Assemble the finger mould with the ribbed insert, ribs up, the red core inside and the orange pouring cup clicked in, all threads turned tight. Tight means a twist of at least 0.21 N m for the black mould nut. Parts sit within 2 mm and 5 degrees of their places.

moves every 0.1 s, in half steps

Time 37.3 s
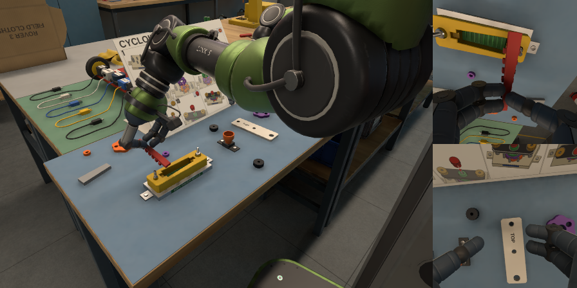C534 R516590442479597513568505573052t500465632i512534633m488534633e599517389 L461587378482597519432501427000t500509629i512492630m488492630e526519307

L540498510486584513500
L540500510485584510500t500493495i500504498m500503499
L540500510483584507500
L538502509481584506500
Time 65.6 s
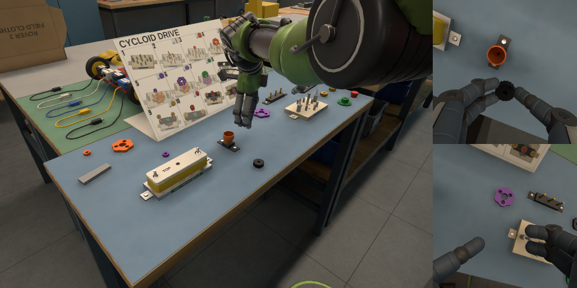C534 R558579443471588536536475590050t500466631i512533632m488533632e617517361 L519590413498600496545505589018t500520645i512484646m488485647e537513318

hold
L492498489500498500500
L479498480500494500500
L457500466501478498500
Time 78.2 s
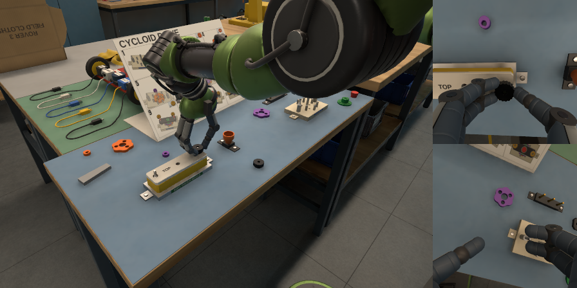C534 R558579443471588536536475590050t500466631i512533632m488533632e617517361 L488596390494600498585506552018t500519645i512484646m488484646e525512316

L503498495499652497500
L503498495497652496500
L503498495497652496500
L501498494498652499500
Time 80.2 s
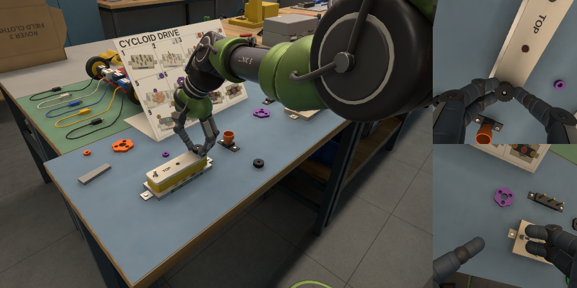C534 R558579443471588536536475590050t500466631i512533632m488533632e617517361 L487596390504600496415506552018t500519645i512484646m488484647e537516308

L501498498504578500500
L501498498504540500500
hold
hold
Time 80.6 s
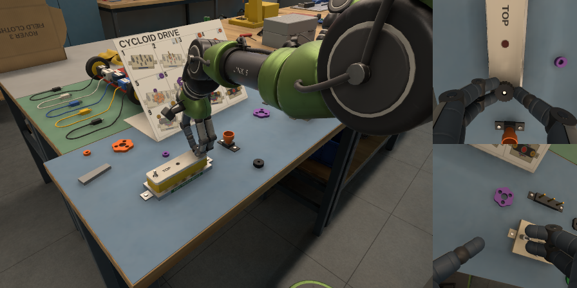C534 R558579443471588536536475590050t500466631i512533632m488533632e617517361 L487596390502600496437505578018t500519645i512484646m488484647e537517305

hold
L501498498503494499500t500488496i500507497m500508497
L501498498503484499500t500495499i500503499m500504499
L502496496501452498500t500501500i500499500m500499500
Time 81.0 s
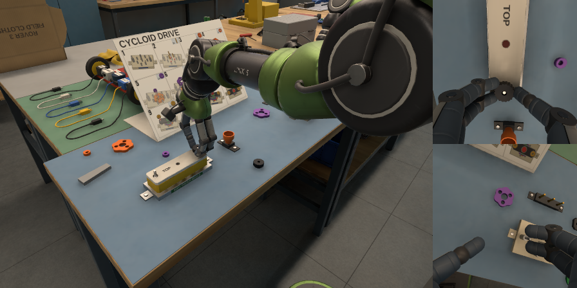C534 R558579443471588536536475590050t500466631i512533632m488533632e617517361 L487596390502600496434504575019t500520645i512484646m488483647e537517305

L502494496501420498500t500502500i500498500m500499500
L500492496501390498500t500502500i500497500m500497500
L499492497502370501500t500502500i500496500m500496500
L498492499501356503500t500504499i500493500m500493500
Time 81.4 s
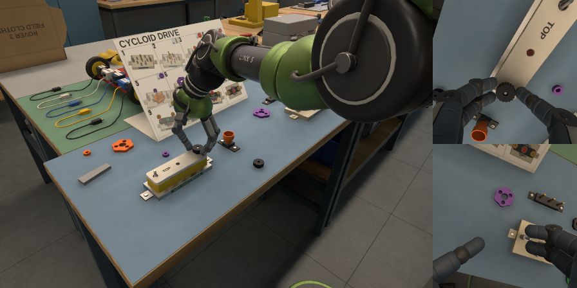C534 R558579443471588536536475590050t500466631i512533632m488533632e617517361 L487595389506600498403506525027t500524646i512481646m488480647e536516309

L500494500501350503500t500505500
L500494500499348502500t500503500
L501496498499350502500t500499500i500498500
L499496497499350502500t500499500
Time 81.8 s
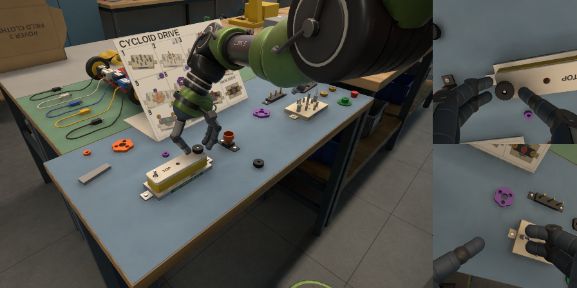C534 R558579443471588536536475590050t500466631i512533632m488533632e617517361 L488595389504600503417505444034t500527645i512476646m488475647e533512320

L500496496497350501500
L502496496498348499500
L502496496498350499500
L504498497498350499500
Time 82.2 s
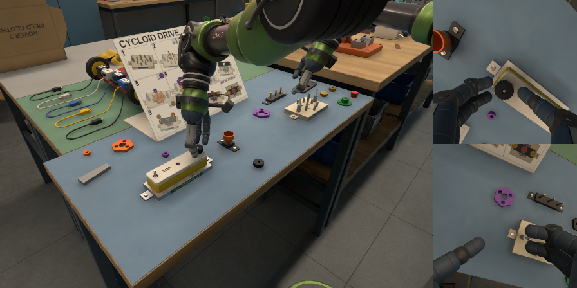C534 R558579443471588536536475590050t500466631i512533632m488533632e617517361 L488595389500600505488505401034t500526645i512475647m488475647e526506331

L502498496498350499500
L502498496498350499500
L502498496500350500500
L504498497500350500500
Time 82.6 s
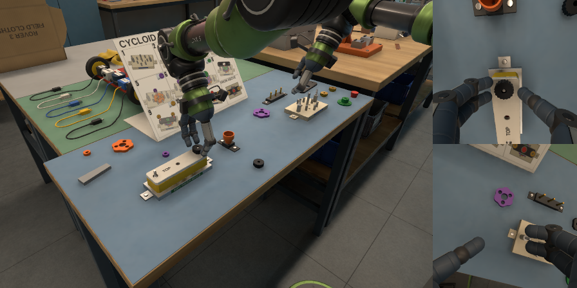C534 R558579443471588536536475590050t500466631i512533632m488533632e617517361 L488595389496600503566505425034t500526645i512475647m488475647e520503333

L504498497501348498500
L503498499501348498500
L503498499501350498500
L503498499501350498500
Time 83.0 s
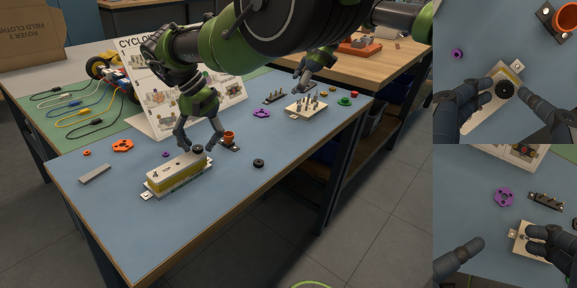C534 R558579443471588536536475590050t500466631i512533632m488533632e617517361 L488595390494600500600506500034t500526645i512475647m488475647e520507325

L503498499501350498500
L501498498503348499500
L501498498503350499500
L501498498503350499500
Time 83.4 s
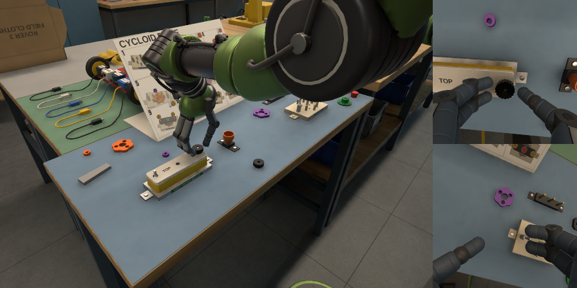C534 R558579443471588536536475590050t500466631i512533632m488533632e617517361 L488595390497600496566505575034t500526645i512475647m488475647e527513314

L501500498502350501500
L500502500502354501500
L500504500502364501500
L499504502504378502500
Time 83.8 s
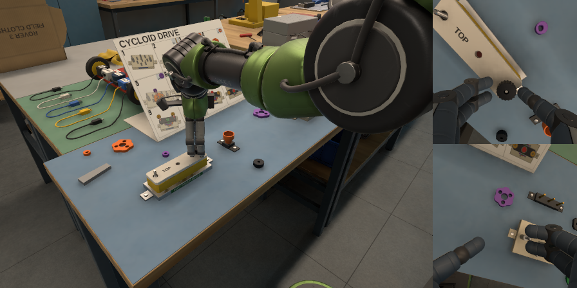C534 R558579443471588536536475590050t500466631i512533632m488533632e617517361 L487595389501600494492506600034t500526645i512475647m488475647e534516306

L501504503504416502500
L501502503504454502500
L502500501
hold
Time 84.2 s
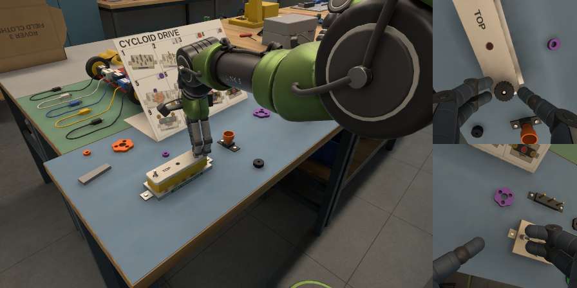C534 R558579443471588536536475590050t500466631i512533632m488533632e617517361 L487596390501600496464504593034t500526645i512475647m488475647e536517304

hold
hold
Lt500495500i500505500m500506500
hold
Lt500495500i500505500
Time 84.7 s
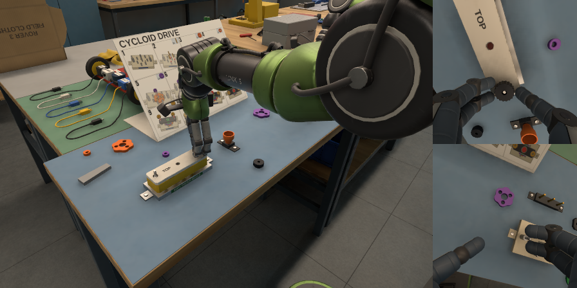C534 R558579443471588536536475590050t500466631i512533632m488533632e617517361 L487596390501600496464504593027t500523645i512478647m488479647e536517304

Lt500495500i500505500m500506500
Lt500495500i500505500m500506500
Lt500501500i500505500m500506500
Lt500498499i500501500m500502499
Lt500493498i500504499m500505498
Lt500487495i500506497m500508496
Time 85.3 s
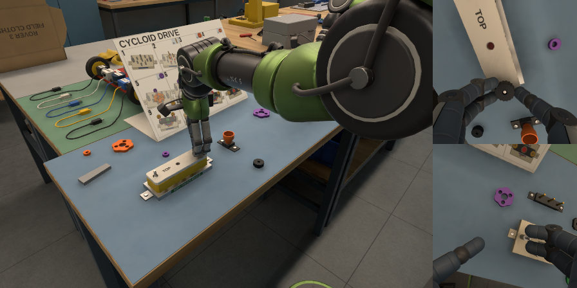C534 R558579443471588536536475590050t500466631i512533632m488533632e617517361 L487596390501600496464504593022t500521646i512483647m488483647e536517304

Lt500485494i500509496m500511496
L501498498500520500500t500486495
L502498496498556499500
L502498496500592500500i500509497
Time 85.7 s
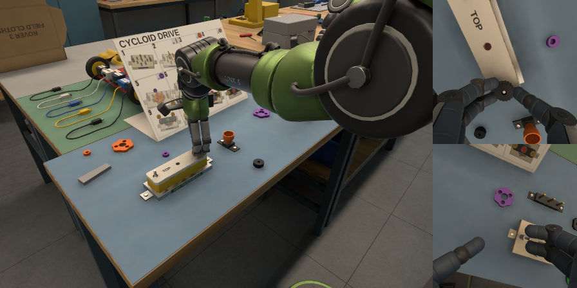C534 R558579443471588536536475590050t500466631i512533632m488533632e617517361 L487596390501600495474505596019t500519645i512483646m488483647e536517305

L504498497500620500500
L504498497500638500500
L504498497501648498500
L504498497501652498500
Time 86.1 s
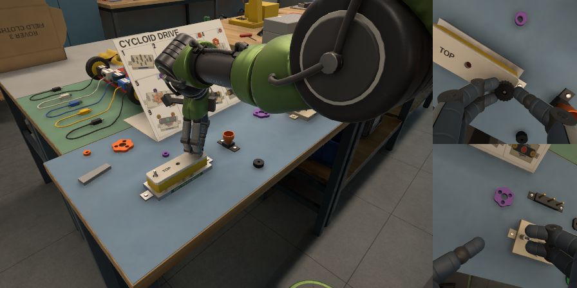C534 R558579443471588536536475590050t500466631i512533632m488533632e617517361 L488596390497600495543506590018t500519645i512484646m488484647e531515310

L505498496502654496500
L505498496501654498500
L503498495499652497500
L503498495499652497500t500489496i500507497m500508497
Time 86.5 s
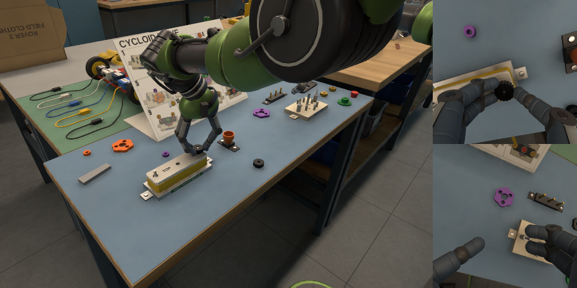C534 R558579443471588536536475590050t500466631i512533632m488533632e617517361 L488596390494600499596506526018t500519645i512483646m488484647e523510320

L503498495499652497500t500491497i500506498m500507498
L503498495499652497500
L502498496498652499500
L502498496498652499500i500507498
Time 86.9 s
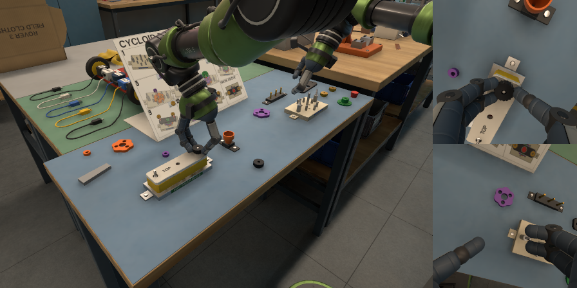C534 R558579443471588536536475590050t500466631i512533632m488533632e617517361 L488596389496600503583506445019t500519645i512483646m488483647e519504331

L502498496498652499500
L500498496498650499500m500508497
L500498496497652501500t500490496i500509497m500509496
L500498496497652501500t500488496i500510497m500510496
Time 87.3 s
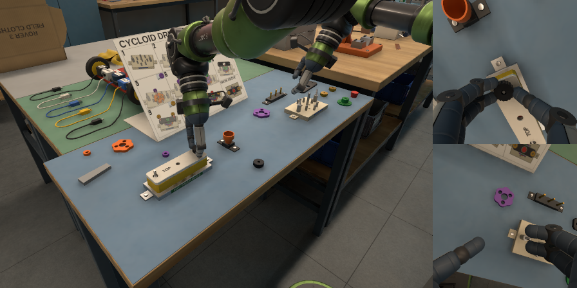C534 R558579443471588536536475590050t500466631i512533632m488533632e617517361 L487596389500600505514505401019t500519645i512483646m488483647e522503334

L501498498499652502500m500511496
L501498498500652500500
L501498498500652500500
L501498498500652500500
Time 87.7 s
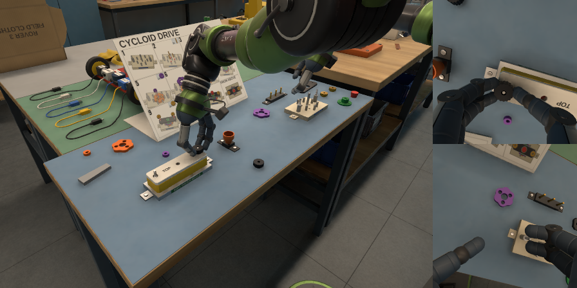C534 R558579443471588536536475590050t500466631i512533632m488533632e617517361 L487596389504600503435505424018t500519645i512483646m488483647e529509327

L501498498501654503500
L503498499502654501500
L503498499504654502500
L503498499504650502500
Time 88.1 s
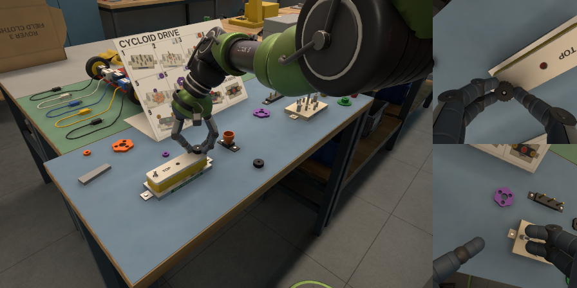C534 R558579443471588536536475590050t500466631i512533632m488533632e617517361 L487596390506600498400506500018t500519645i512484646m488484646e535514314

L503498499504642502500
L503498499504634500500
L501498498504606500500
L501498498506566501500
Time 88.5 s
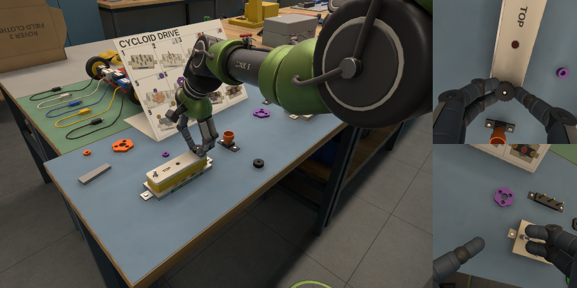C534 R558579443471588536536475590050t500466631i512533632m488533632e617517361 L487596390504600495423506563018t500520645i512484646m488484646e537517306

hold
hold
L501498498503502499500
hold
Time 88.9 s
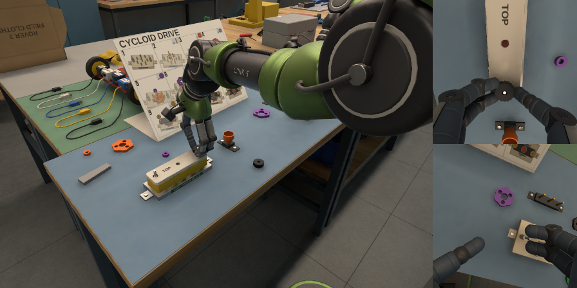C534 R558579443471588536536475590050t500466631i512533632m488533632e617517361 L487596390502600496437504578018t500520645i512484646m488484646e537517305

hold
L501498498501494498500t500490497i500506498m500507498
L501496498501484498500t500497499i500502499m500502499
L502496496501452498500t500501500i500499500m500499500
L500494496503420499500t500502500i500498500m500498500
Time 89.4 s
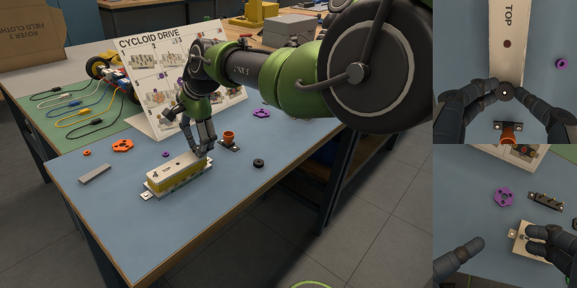C534 R558579443471588536536475590050t500466631i512533632m488533632e617517361 L487596390503600496431505572021t500521645i512484646m488483647e537517305

L500492496502388501500t500503500i500496500m500497500
L499492497502370501500t500503500i500495500m500496500
L498490499501358503500t500504500i500493500m500493500
L500494500501352503500
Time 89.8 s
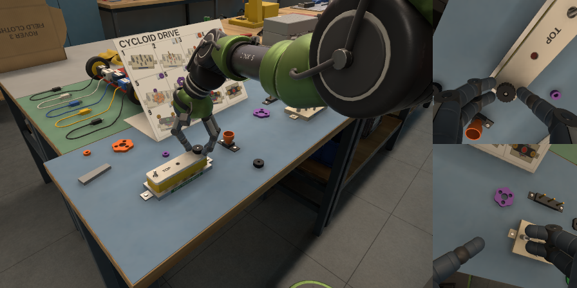C534 R558579443471588537536475590050t500466631i512533632m488533632e617517361 L488595389506600499401506514030t500525646i512479646m488479647e536515311

L500494500501348503500t500501500
L500496500499348502500
L501496498499348502500
L502498496498350499500
